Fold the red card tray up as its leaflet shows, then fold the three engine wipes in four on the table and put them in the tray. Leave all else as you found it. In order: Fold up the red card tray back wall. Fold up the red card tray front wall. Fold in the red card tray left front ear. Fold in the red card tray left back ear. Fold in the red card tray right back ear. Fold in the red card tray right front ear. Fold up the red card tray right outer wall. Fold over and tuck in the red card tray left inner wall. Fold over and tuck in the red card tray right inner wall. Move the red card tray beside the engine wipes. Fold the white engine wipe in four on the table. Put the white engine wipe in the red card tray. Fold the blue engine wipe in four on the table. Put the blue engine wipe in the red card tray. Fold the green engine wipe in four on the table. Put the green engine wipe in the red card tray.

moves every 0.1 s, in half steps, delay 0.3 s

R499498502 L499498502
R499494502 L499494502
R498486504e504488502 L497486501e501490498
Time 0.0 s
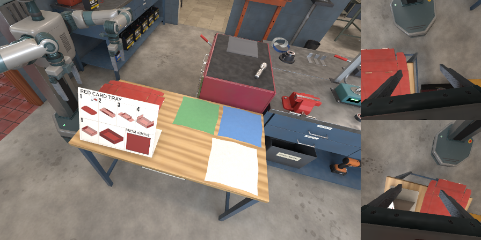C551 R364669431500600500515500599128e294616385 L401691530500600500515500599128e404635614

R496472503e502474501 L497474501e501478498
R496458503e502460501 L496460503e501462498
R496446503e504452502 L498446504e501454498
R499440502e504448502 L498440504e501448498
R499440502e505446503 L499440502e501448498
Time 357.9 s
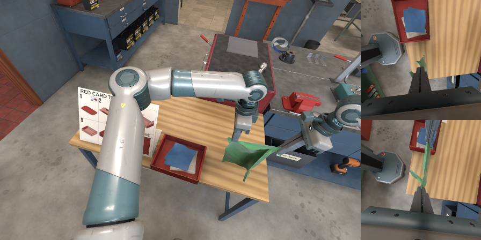C551 R608643335480598505525500597002e674577264 L565643346514599497525500597001e470581342

hold
hold
hold
hold
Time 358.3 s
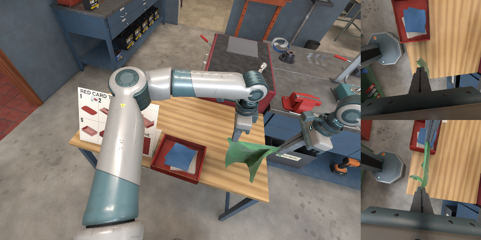C551 R608643335480598505525500597002e674577264 L565643346514599497525500597001e470581342

hold
hold
hold
hold
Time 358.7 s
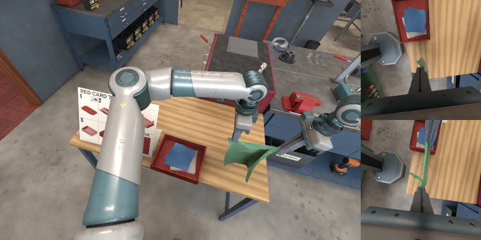C551 R608643335480598505525500597002e674577264 L565643346514599497525500597001e470581342

hold
hold
hold
hold
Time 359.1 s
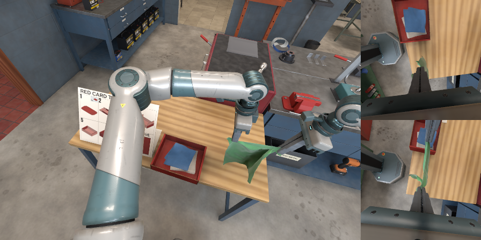C551 R608643335480598505525500597002e674577264 L565643346514599497525500597001e470581342

hold
hold
hold
hold
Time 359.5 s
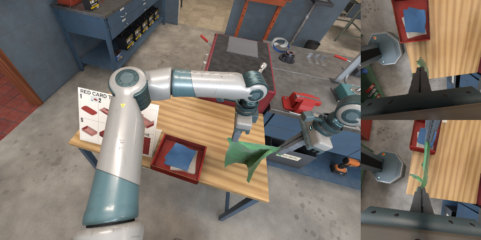C551 R608643335480598505525500597002e674577264 L565643346514599497525500597001e470581342

hold
hold
hold
hold
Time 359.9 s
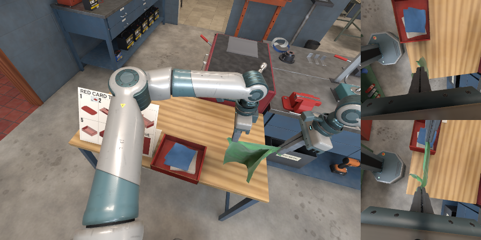C551 R608643335480598505525500597002e674577264 L565643346514599497525500597001e470581342

hold
hold
hold
hold
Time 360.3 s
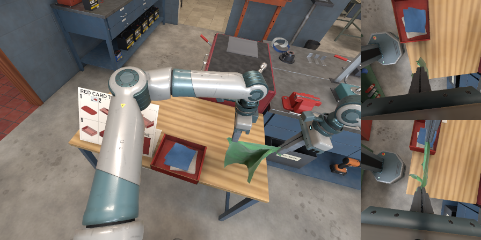C551 R608643335480598505525500597002e674577264 L565643346514599497525500597001e470581342

hold
R501500498501498498500
R498500495503486499500 L495502496
R495500491505470498500 L494502490
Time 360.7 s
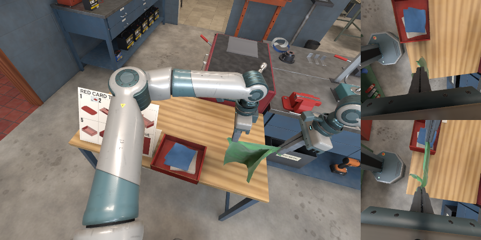C551 R608643335480598505525500597002e674577264 L565643346514599497525500597001e470581342

R493500488508460497500 L493504488
R492502485511456496500 L493502486
R492502485511454496500 L493504486
R492502485510454498500 L493502486
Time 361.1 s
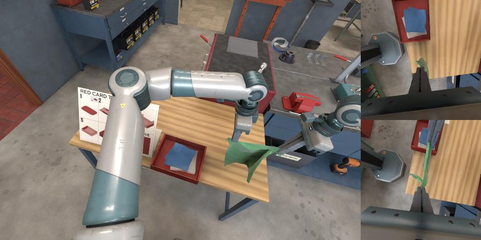C551 R607643334480598505515498599002e674577264 L565643345514599497525500597001e470581342

R492502485508452497500 L493502486
R492502485508454497500e498506504 L493502486
R492502485510454498500 L492502485
R492500485510454498500 L492502485
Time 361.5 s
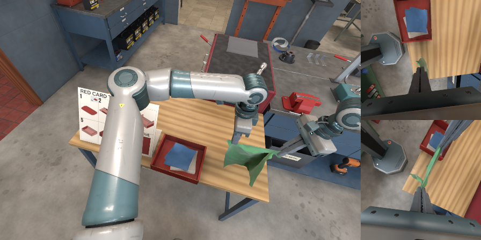C551 R606643332480598506489492599002e675579263 L564643343514599497525500597001e469581342

R493500486510454498500 L492500483
R494500484511454496500 L494500484
R494500484509454495500 L494500484
R494500484508454497500 L493500486
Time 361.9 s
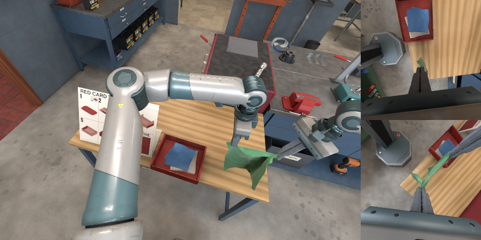C551 R605644329480598506462487592002e676580263 L563644341514599497525500597001e469581342

R494500484508454497500 L493502486
R494500484510454498500e504506497 L492502485
R494500484511454496500 L492502485
R496500485509454495500 L492500485
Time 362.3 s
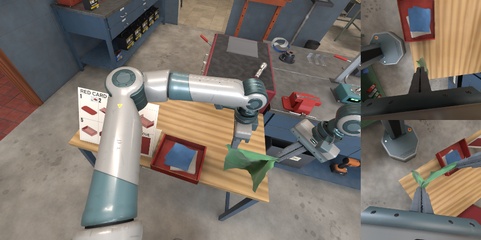C551 R604644327480598506439483577002e677582262 L563644338514599497525500597001e468581342

R497500483509454495500 L492502485
R497500483508454497500 L492502485
R497500483508452497500 L491502487
R499500484508456497500 L491502487e501492498
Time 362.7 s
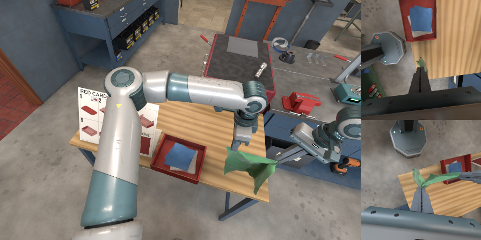C551 R603644325480598506420480557002e677583262 L562644336515599497525500597001e467581342

R500500487506468496500 Le503494499
hold
R503498495 L492500498
hold
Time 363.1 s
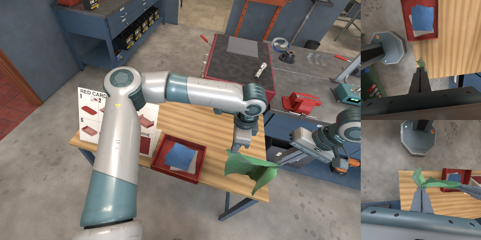C551 R602645323479598506408478533002e678584261 L562644333515599496525500597001e467580341

hold
hold
hold
hold
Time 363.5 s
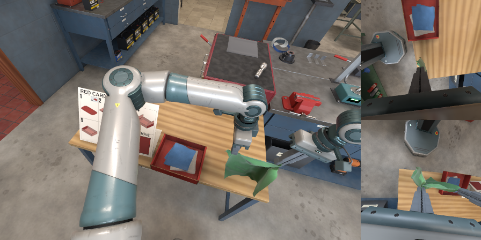C551 R602645323479598506407478529002e678584261 L562644333515599496525500597001e467580341

hold
hold
hold
hold
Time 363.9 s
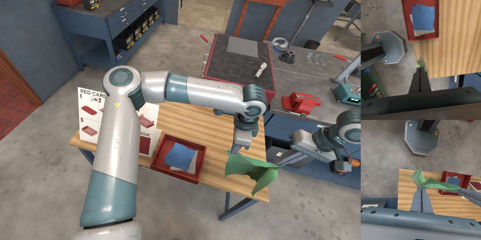C551 R602645323479598506407478529002e678584261 L562644333515599496525500597001e467580341

hold
hold
R504498495499496497500 L495500502
R513500495501486498500 L512502499
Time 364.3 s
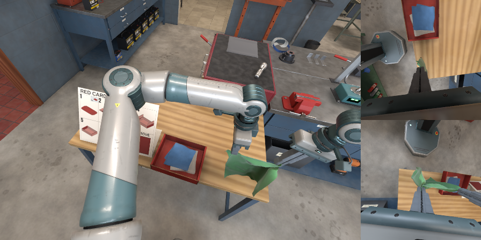C551 R602645323479598506407479529002e678584261 L562644333515599496525500597001e467580341

R524504496504472497500 L529506496
R537514496506464496500 L542516495
R543524498508460497500 L545526499
R540538510508460497500e512526488 L539540512
R531548528509460495500 L528550529
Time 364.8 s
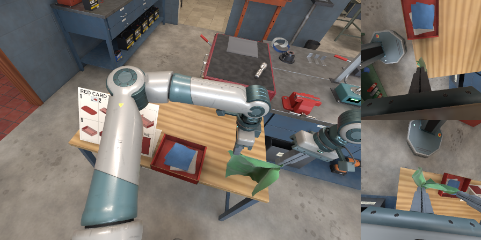C551 R604645322479598505404479516002e679586260 L566645332515599496525500597001e472581342

R516558550509464495500 L515560553502500501500
R505564569511468494500 L502568572504500500500
R498570583509480495500 L493572585e504544506
R498574590509490495500 L491574591507500499500
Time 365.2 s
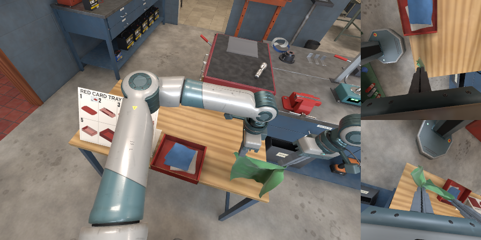C551 R610653326479598506402480493002e680591260 L573653336514599496526500597001e478586343

R498576594506502496500 L491576595509500500500
R498580594505512498500 L491580595509500500500
R500582595504520500500 L492584598509498500500
R502580589503524499500 L493582594
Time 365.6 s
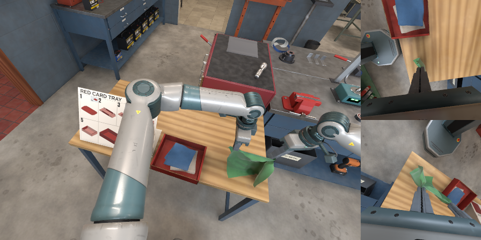C551 R610665341480598508403482484002e675598268 L573665351515599499526497597001e478593344

R503558563503518499500 L495560566506500501500
L495530535504500500500
L495508511
hold
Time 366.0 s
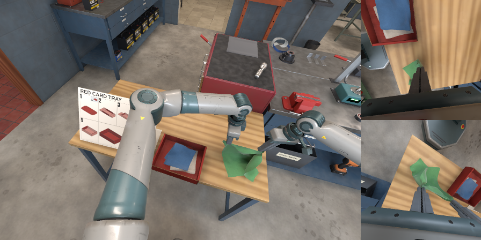C551 R610679357481598511402481495002e667606277 L572679366516599501525495597001e480602344

hold
hold
hold
hold
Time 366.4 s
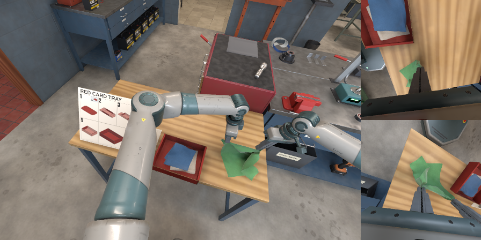C551 R610680358481597512402482496002e667606277 L572680367516599503525493597001e479603344

hold
R502526529500512500500e476512524 L496526531504500502500e516514499
R502554563499524502500 L498556565504500500500e529536498
R503578588499534502500 L498580590506500501500e537550496
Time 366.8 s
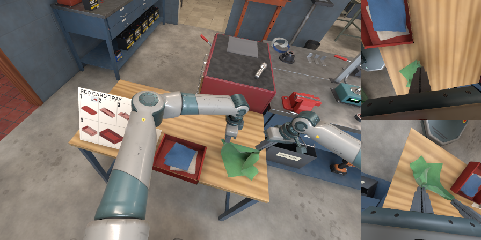C551 R610680358481597512402482496002e667606277 L572680368516599503525493597001e479603344

R507584594499538502500 L500586595507500499500e545558494
R509582588501540503500 L502582589509500500500e551558491
R512578578503542504500 L504578581510500498500e552558489
R514574569503542504500 L506574571512500499500
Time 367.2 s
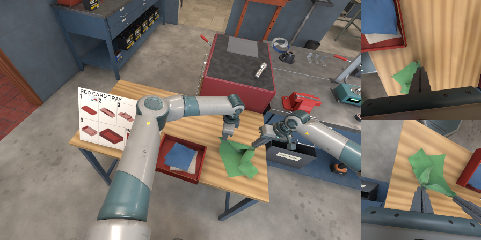C551 R610691370482597514403480512002e659612285 L573691380516599505525491596001e484610344

R515570562505542504500 L508570563512500497500
R514564551503540504500 L507564552
R511554538502538505524 L505554540510500498525
R506534525501528503500 L503534526
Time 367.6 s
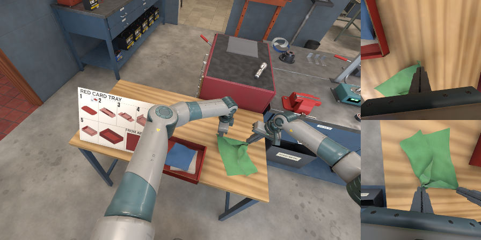C551 R612704383483597518409477534002e649620291 L574704393517598509525487596001e492619342

R505512513502518501526 L502512514504500500527
R499480506502514501500 L501480507
R499458502499514502500 L499460502
R500460500498512504500 L500460500
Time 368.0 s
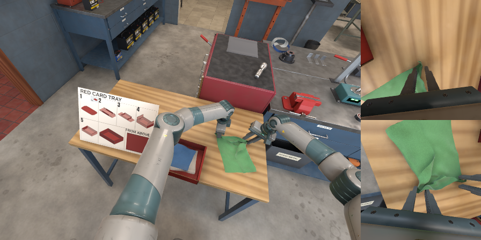C551 R614711389484596521417475550034e643625293 L575712399518598512525483595034e497624340

hold
hold
hold
R499468478496512503500 L494478489500498500504
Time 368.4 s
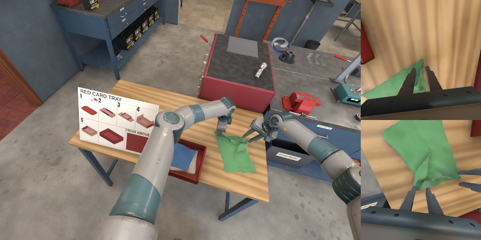C551 R614706389484596522421474555034e644622293 L575706400518598513525483595034e496621341

R499442455491524505503 L491458476499498502507e488472507
R498424433489530506500 L487442467496500503500
R494430420488532507500 L488442459496500505503
R490448409486530507500 L486448456493500506500
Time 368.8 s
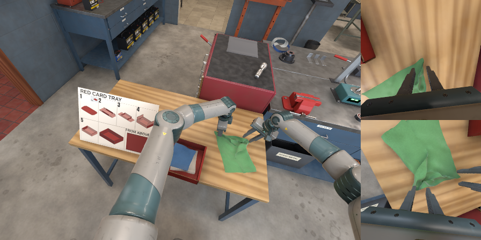C551 R614702387484596521425474560037e648619291 L575704399517598513525483595041e494619342

R487466401487528505500 L485456451493500506503
R485476396485524504500 L483464443493500506500
R482482392485522504503 L481470438493500506500
R482482392485522504500 L481472436490500506500e481480502
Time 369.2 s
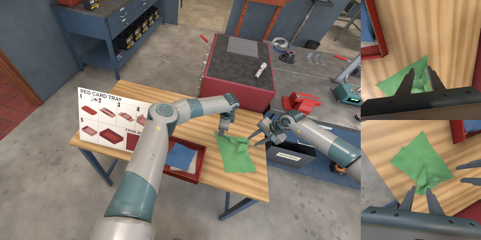C551 R613692373484597517438477575037e659612284 L573695392515598510525487596047e490612343

R481482394488522503500e539486465 L482476434490500506505e490480502
R481482394488524503500e538484462 L481478436490500506500e490478502
R481484398488522503500e531484466 L481480438492500507500e492484503
R486488427489516504500 L486486456
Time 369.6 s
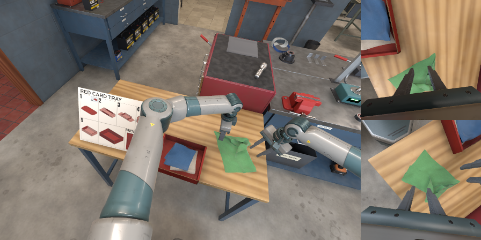C551 R610690357485598513448481583040e666610279 L570691383512599506525491596052e486609344

R492494461 L491492476
L496496494497500501500
hold
L499498497
